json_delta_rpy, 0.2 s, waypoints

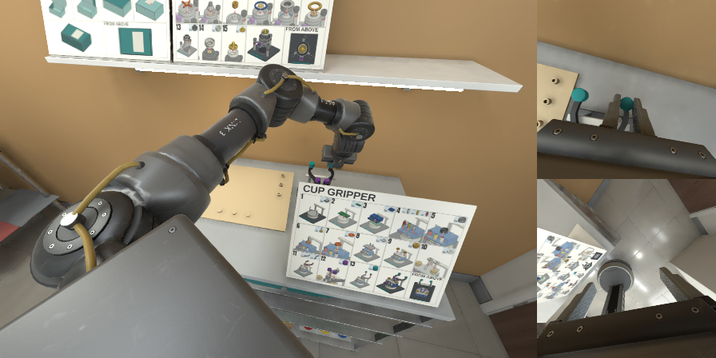R 528 -289 376, 0 0 -100, 0 -100 0, 110. L 724 291 134, 43 30 -85, 56 -83 0, 21. Base. Head 44 44. Camera 110 56 637, 52 49 -70, 69 -73 0

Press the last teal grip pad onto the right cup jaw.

{"right": {"position": {"x": -0.1, "y": 0.2, "z": 0.1}}, "left": {"position": {"x": 0.2, "y": 0.0, "z": -3.2}, "rotation": {"roll": 0.0, "pitch": -0.1, "yaw": 0.0}, "grip": 0.00}}
